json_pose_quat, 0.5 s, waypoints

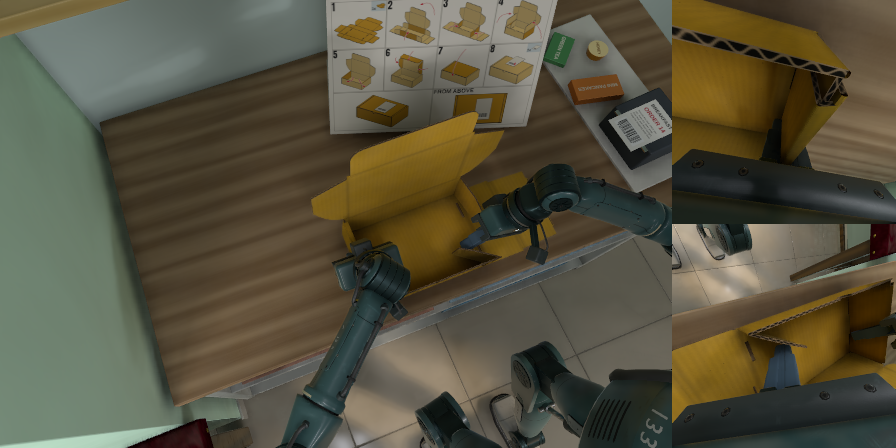R 442 8 866, 5 51 -86, 9 86 51, 0. L 518 208 848, 45 -3 -89, 9 100 1, 9. Base. Camera 297 363 1793, 30 -15 -94, -44 -90 0
{"right": {"position": [0.442, 0.008, 0.866], "rotation": [0.012, 0.048, 0.964, 0.263], "gripper": 0.000}, "left": {"position": [0.518, 0.208, 0.848], "rotation": [0.232, 0.048, 0.971, -0.005], "gripper": 0.009}, "base": [0.000, 0.000, 0.000]}

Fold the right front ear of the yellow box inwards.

{"right": {"position": [0.423, 0.026, 0.865], "rotation": [0.014, 0.049, 0.962, 0.268]}, "left": {"position": [0.517, 0.210, 0.840], "rotation": [0.227, 0.052, 0.973, 0.007], "gripper": 0.007}}
